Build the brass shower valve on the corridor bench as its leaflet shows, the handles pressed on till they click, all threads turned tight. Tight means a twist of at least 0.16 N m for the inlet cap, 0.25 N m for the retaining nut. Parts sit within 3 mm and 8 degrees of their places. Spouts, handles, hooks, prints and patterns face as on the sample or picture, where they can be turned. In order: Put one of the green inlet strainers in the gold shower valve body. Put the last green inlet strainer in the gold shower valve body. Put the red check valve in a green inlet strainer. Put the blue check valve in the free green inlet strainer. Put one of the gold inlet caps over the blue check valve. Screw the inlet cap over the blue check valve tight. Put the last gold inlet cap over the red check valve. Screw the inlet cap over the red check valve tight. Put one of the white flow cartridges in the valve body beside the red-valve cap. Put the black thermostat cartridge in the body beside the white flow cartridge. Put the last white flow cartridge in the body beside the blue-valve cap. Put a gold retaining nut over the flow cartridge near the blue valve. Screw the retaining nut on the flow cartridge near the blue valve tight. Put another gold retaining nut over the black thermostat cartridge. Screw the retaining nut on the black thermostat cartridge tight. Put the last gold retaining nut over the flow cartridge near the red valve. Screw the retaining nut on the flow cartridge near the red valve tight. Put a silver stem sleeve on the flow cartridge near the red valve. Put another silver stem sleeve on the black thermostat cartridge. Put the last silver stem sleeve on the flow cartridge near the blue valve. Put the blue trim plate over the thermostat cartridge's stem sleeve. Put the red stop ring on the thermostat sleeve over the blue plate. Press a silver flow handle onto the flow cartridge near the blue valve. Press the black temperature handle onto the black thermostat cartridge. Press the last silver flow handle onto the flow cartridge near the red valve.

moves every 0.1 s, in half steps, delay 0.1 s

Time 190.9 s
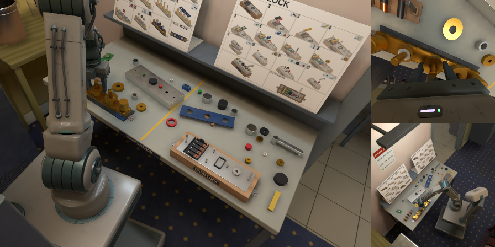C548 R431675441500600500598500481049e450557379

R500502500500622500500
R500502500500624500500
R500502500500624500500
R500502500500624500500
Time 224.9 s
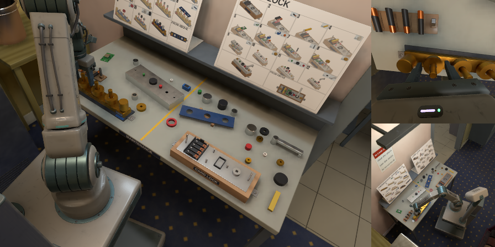C548 R415675451500600500597500475058e439562386

R499500498500470500460
R502500499500494500490
R502500499500500500490
R502500499500500500490
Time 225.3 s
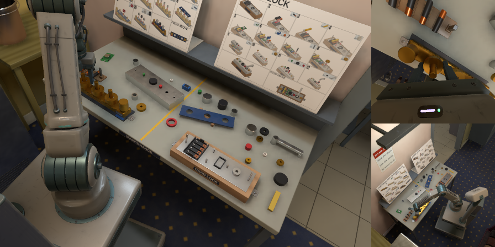C548 R415675451500600500600500508049e441562386

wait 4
R501500497500548500500
R501500497500596500500
R501500497500622500500
R499500498500624500500e463500491
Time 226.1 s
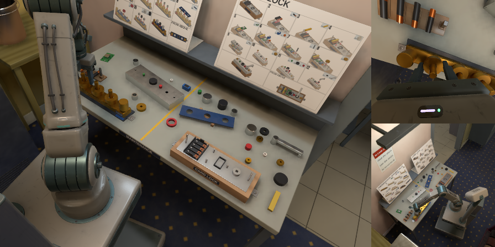C548 R416675451500600500597500477049e438562386

R499500498500624500500
R499500498500624500500
R499500498500624500500
R497500499500624500500e461504492
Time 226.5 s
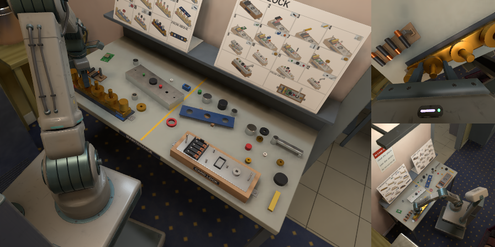C548 R416676451501600500545499411049e432562384

R497500499500622500500
R498500501500622500500
R498500501500622500500
R498500501500624500500e461508492
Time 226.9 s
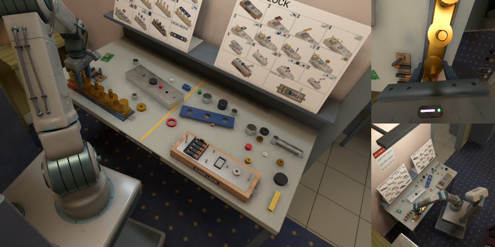C548 R416676451500600499460499408049e425563383

R498500501500624500500
R498500501500624500500
R499500503502622499500
R499500503502622499500e458512491
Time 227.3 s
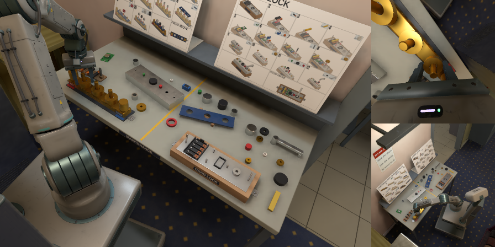C548 R416676451500600499404500472049e417565381

R499500503502622499500
R501500502502624499500
R501500502500624500500e455520493
R501500502500624500500
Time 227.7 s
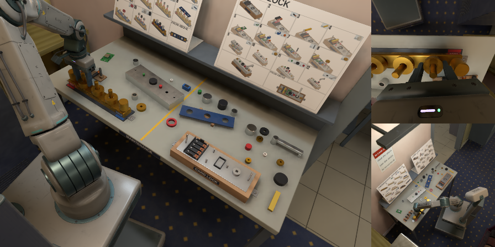C548 R416676451500600499417500555049e410567379

R503500501500622500500
R503500501499622498500
R503500501499622498500e450532493
R503500501499624498500
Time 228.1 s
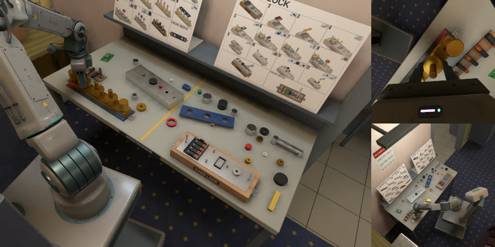C548 R416676451499600500489500599049e401571378

R503502501499624498500
R503502501500622500500
R502502499500622500500e456538495
R502502499500624500500
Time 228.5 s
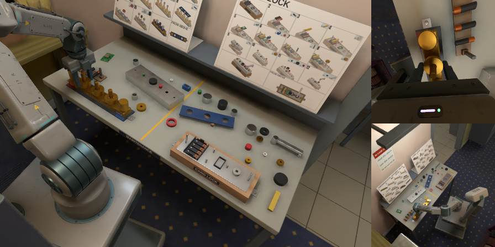C548 R416676451500600500569500572049e392578376

R502502499499624498500
R502502499499614498500
R502500499499574498500e474530498
hold
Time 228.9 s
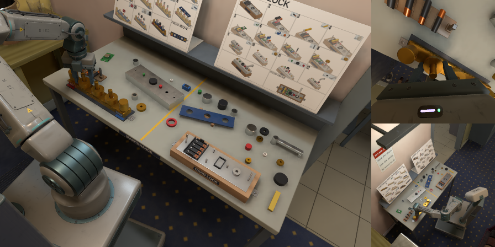C548 R416676451500600500599500489049e383587376

R499500498500510500500
hold
hold
R500500500500502500511
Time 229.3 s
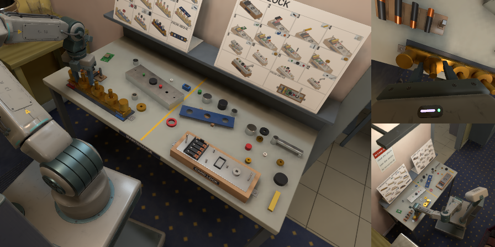C548 R416676451501600500599499483049e382588376

hold
hold
R502500499500502500500
hold
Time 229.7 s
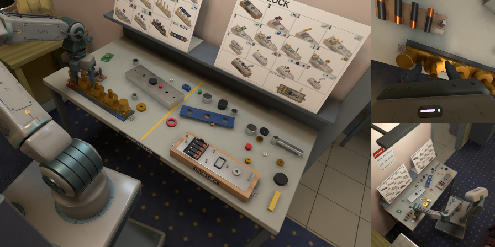C548 R416676451501600500599499483060e382588376

hold
R500500500
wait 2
R500486500
R503468501500498500500
R509442509500486500500
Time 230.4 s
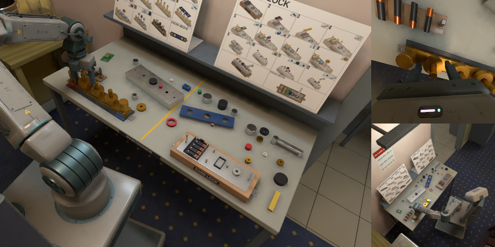C548 R416676451501600500598499482060e382587375

R517426523498466501496
R533430543496436500500
R550448562493408499500e561482558
R557472571492394498500e564498570
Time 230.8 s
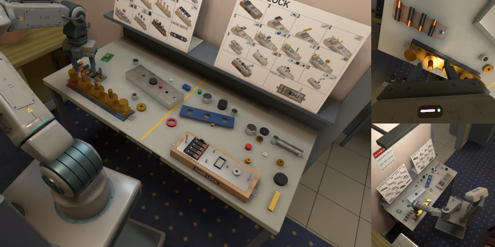C548 R419662456501600499600500506056e389581377

R558488573494390497495e564506570
R557498571495388496500e562510564
R560500572495388496500e560514559
R558500573497388495500e558516555
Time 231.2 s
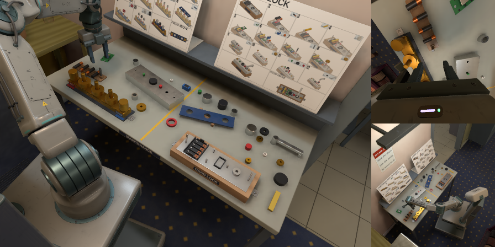C548 R431659470505600496567500574051e402582391

R557500571499388494495e557516549
R557500571501388493500
R558502573501390493497
R559510575503390494500
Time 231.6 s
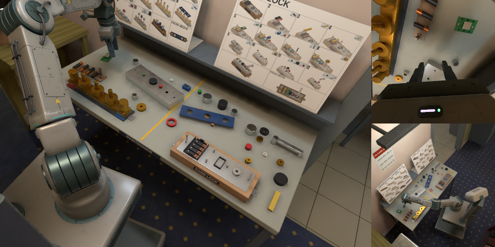C548 R443659485511599500494500600046e414585401

R558522573503392494500
R552544565504406495500
R542564557504428495500
R527568537504458498500
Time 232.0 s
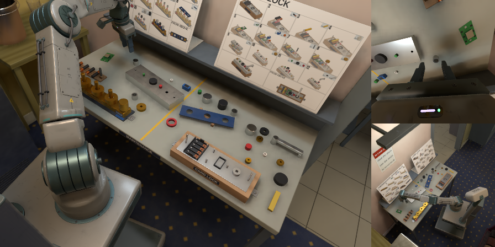C548 R455663500511599511428500570043e428590410

R513556520502482499500e511530519
R504530507e499518510
R500512500e495508503
R499502498
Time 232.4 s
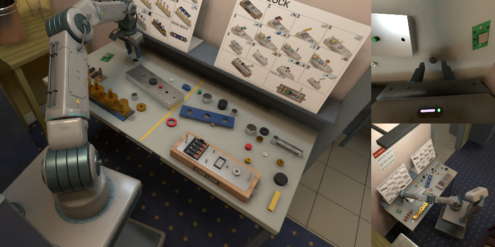C548 R458675505510599514416500554043e431596415

hold
hold
hold
R503508501
R504520503
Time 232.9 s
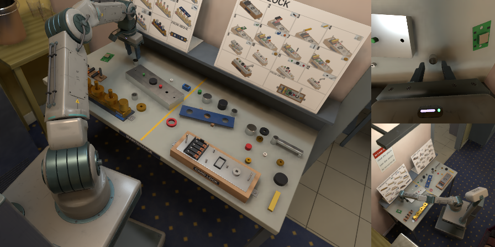C548 R458675505510599514416500554043e431596414

R506536506
R506546506
R504542507
R502530504
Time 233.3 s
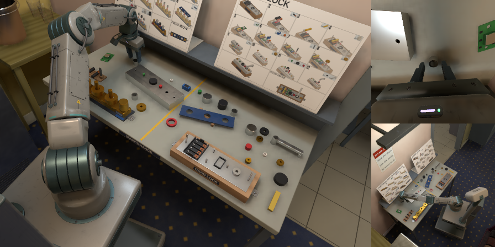C548 R459681506510599514416500555043e432600416

R501514502
hold
hold
R500500500500500500460
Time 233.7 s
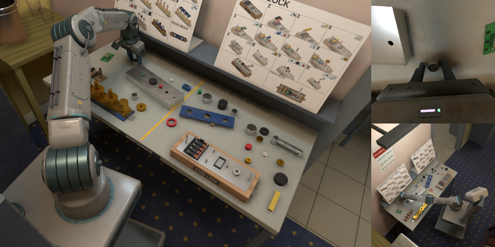C548 R460685507510599514416500555043e432602417

R500500500500500500460
R500500500500500500460
R500500500500500500490
R500500500500500500490
R500500500500500500490
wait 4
R498484496
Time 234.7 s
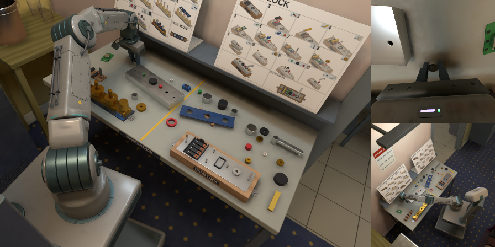C548 R460685507510599514416500555024e432602417

R496464493
R491430487
R486406478
R472392461
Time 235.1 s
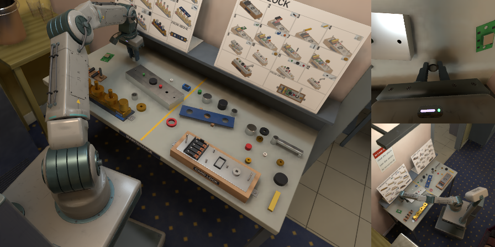C548 R458676505510599514416500555024e431598415

R457398442e461418437
R436424421e446416422
R425456404e442420411
R417482395
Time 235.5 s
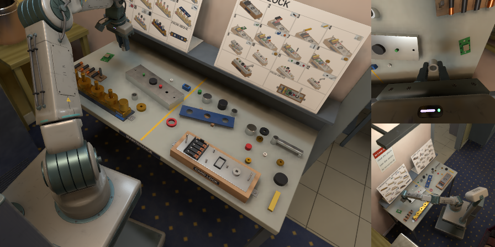C548 R448658492509598515416500554024e424581403

R416494393
R416500393500500500500
R417502395
R418504397
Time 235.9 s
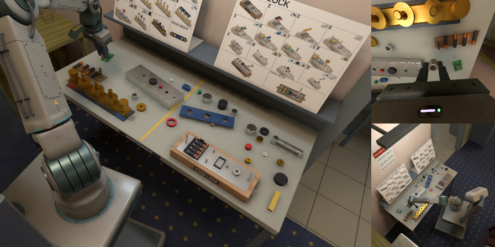C548 R431657470510598515416500554024e415567383

R425508404e477468421
R442518427
R463524454
R484520479
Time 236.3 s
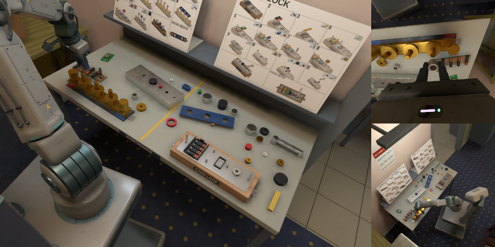C548 R417659453510598515416500554024e410560367

hold
hold
hold
R500500500
hold
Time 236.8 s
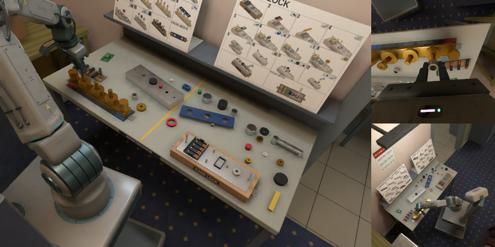C548 R416661451510598515416500554024e410560366

hold
R498506501
R498514501
R500522500
R502528499
R499536498
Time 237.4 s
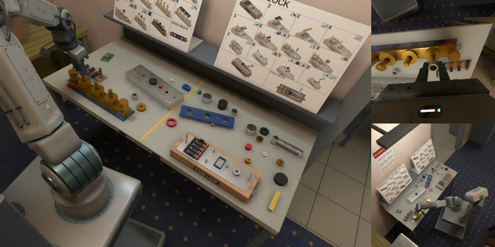C548 R416663451510598515416500554024e409561367

R502538499
R502532499
R502522499
hold
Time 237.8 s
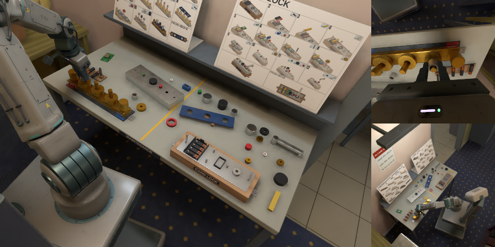C548 R416670451510598515416500554024e407563370

R502502499
hold
hold
R502500499500500500520
hold
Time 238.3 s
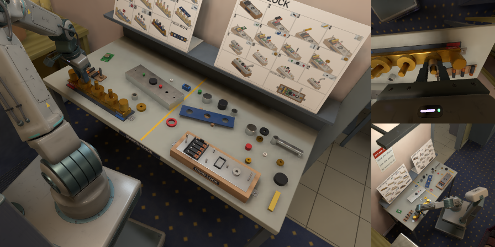C548 R416672451510598515416500554024e407563370

hold
hold
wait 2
R500484500
R502464499
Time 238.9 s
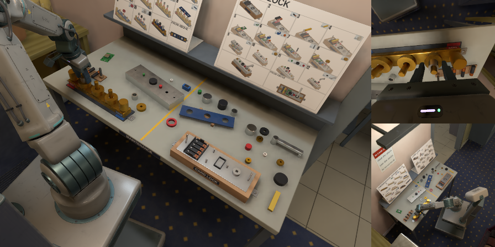C548 R416672451510598515416500554044e407563370

R515434499498500501500
R533416498496500502500
R574430494493500504500e549472482
R611458487491500505500e556478499
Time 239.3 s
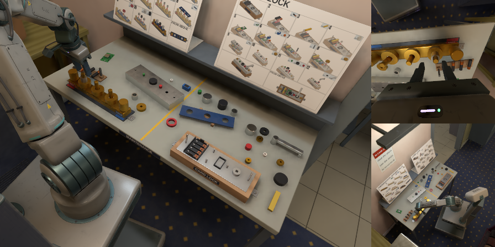C548 R419660451509599514416500554044e412559366

R634484486489500508500e559486516
R636496487489500508497
R636512487488500507500
R627526487489500506500
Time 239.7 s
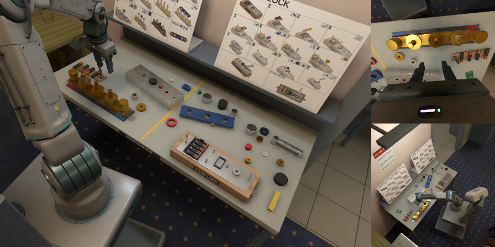C548 R444655448504600507416500554043e424555368

R603560489491500505500
R570586491493500504500
R537588496
R515566499
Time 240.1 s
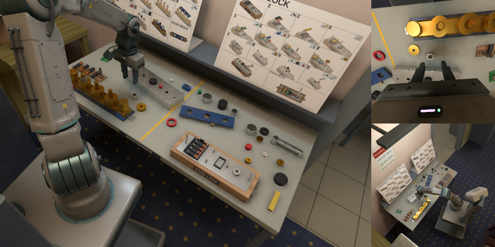C548 R465666446500600500416500554041e432560380

R502536499
R498514501
hold
hold
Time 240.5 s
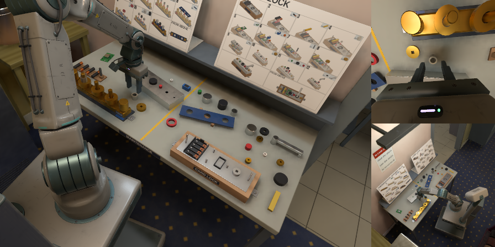C548 R467675446500600500416500554041e432563385

R502500499
hold
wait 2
R500508500
R500520500e493510513
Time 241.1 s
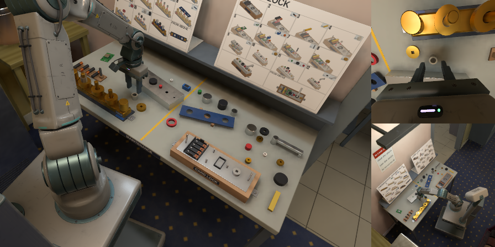C548 R467675446500600500416500554041e432563385

R500536500
R500546500
R502542499
R502528499
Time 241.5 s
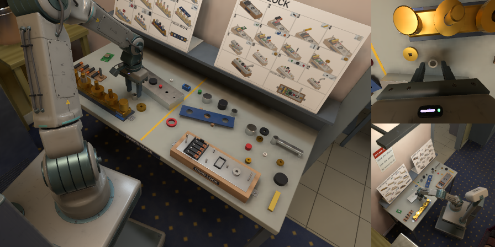C548 R467681446500600500416500554041e431566389

R500514500
hold
R500500500
R500498500500500500460
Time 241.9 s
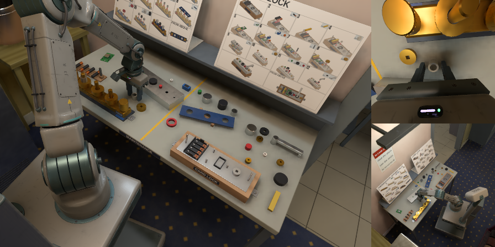C548 R467685445500600500416500554041e432567391

hold
hold
hold
hold
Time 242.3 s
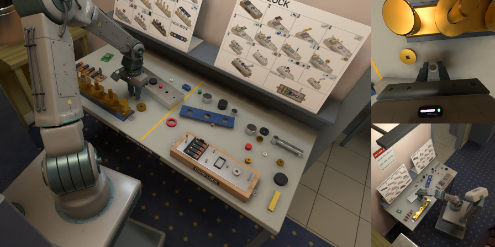C548 R467685446500600500416500554025e432567391

hold
R500486500
R499466498
R497436499
R490410499
R470394496e487460434
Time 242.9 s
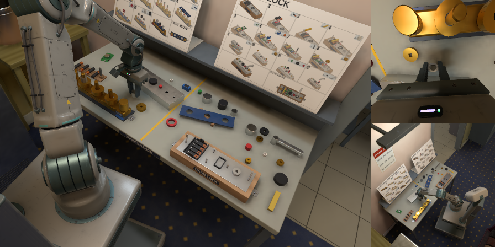C548 R467679445500600500416500554025e432564387

R445396491
R415424490
R390456487
R380486486
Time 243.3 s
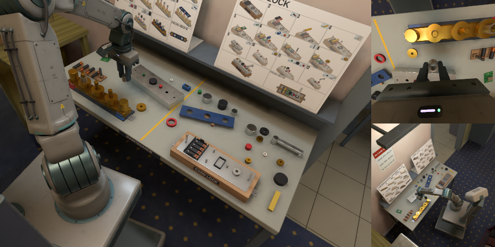C548 R457659444500600500416500554025e429556373

R385504486
R414518488
R446524493
R476520497
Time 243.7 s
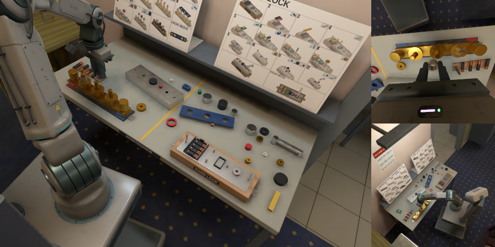C548 R434658441500600500416501554025e423555367

hold
hold
R502500499
hold
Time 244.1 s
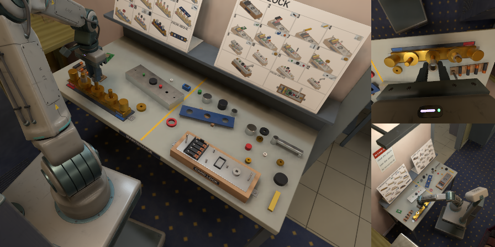C548 R431661441500600500416500554025e422556367

hold
hold
R500506500
R500512500
R502522499e487508509
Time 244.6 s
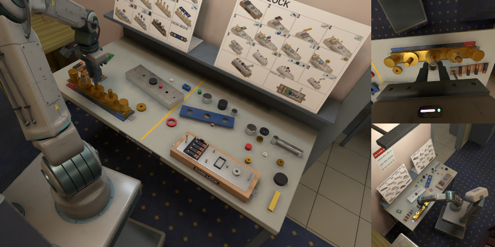C548 R431662441500600500416500554025e422556367

R502526499
R499534498
R500538500
R502534499
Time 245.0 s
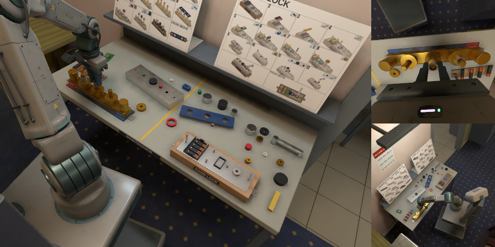C548 R431668441500600500416500554025e419558370

R502522499
R502510499
hold
hold
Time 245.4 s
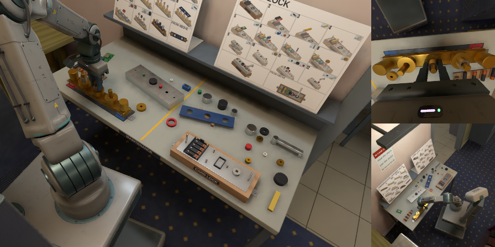C548 R431672441500600500416500554025e418559372

R502502499500500500519
hold
hold
R500498500
hold
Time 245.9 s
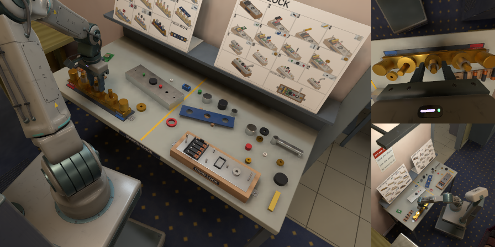C548 R432672441500600500416500554044e418559373

hold
hold
R500486500
R503470501
R513444499
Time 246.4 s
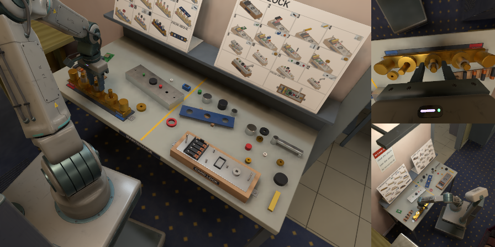C548 R432670441500600500416500554044e419559372

R532426496502500499500
R570436494
R603460492504500498500
R623484492504500498500e538490498
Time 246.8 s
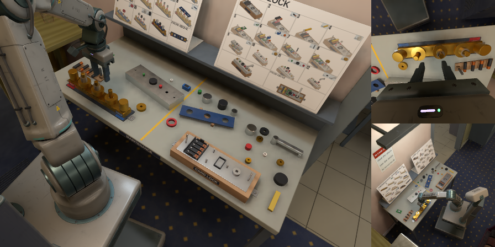C548 R441658440500600501416500554044e425554366

R628496489504500495500
R628500489504500495500
R627500490504500495500
R627500490505500497500
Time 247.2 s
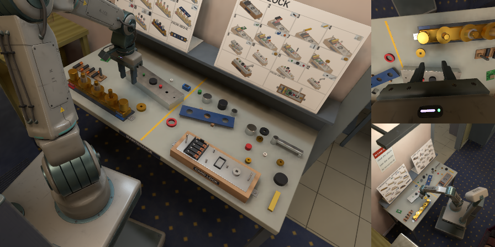C548 R467656438502600504416500554044e433553367

R627500490505500497500
R627500490504500495500
R627500490504500495500e537514534
R627500490504500495500e542516539
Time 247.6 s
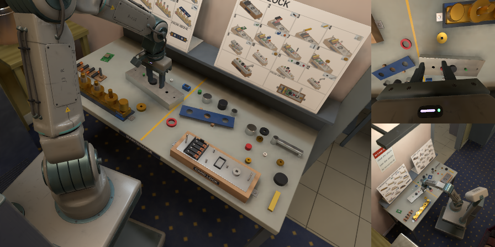C548 R493656436505600507416500554044e442554371

R627500490505500497500e549518539
R628500489505500497500
R627500490504500495500
R627500490504500495500
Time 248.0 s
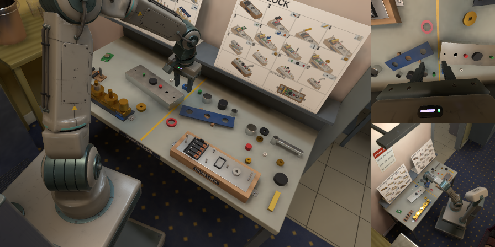C548 R519657434506599511416499554044e452557379

R627500490504500495500
R627500490505500497500
R627502490507500496500e576538527
R625512491
